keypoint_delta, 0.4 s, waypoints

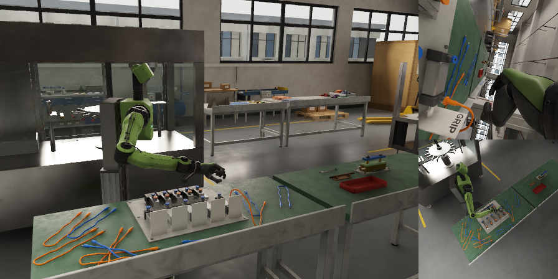R 82 603 1583, 81 39 -44, 51 -11 85, 9, tips 17 30 106, 18 64 108, 7 44 74, -10 40 66. Base. Camera 1629, 0 24 97, 100 -1 0

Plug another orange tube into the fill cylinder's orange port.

R500483484491542528495531534t500500500i500500500m500500500r500499499
